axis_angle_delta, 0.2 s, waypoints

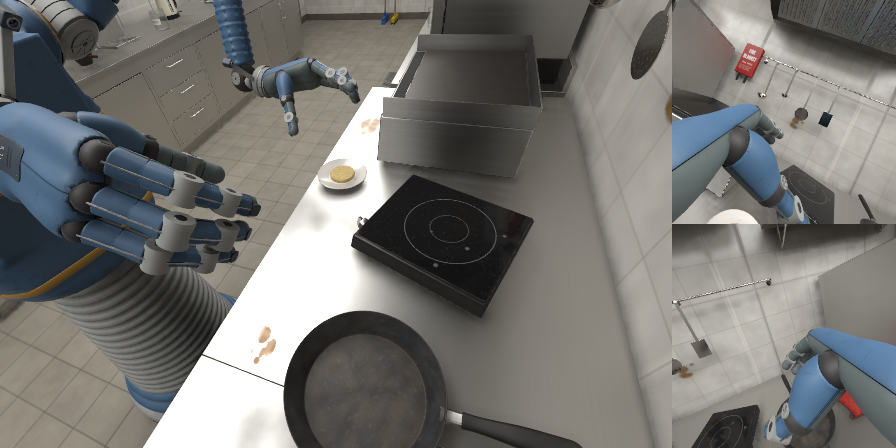R 711 -68 402, 56 53 -63, 78 -60 19, 113, tips 27 5 198, 37 143 200, 7 145 200, -22 145 194. L 619 438 251, 70 -62 -37, -72 -58 -39, 154, tips 26 17 196, 37 -167 199, 7 -168 200, -22 -169 194. Camera 972 -291 640, -31 63 -72, 93 35 -10

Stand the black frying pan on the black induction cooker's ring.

right position: 0.7 -1.8 -6.3; rotation: -0.83 -0.19 0.52 12.5; gripper: 9.4; thumb: 0.0 1.0 0.0; index: 0.0 -1.1 0.0; middle: 0.0 -1.2 0.0; ring: 0.0 -1.2 0.0
left position: 0.0 0.0 0.0; rotation: 0.27 -0.95 -0.16 0.1
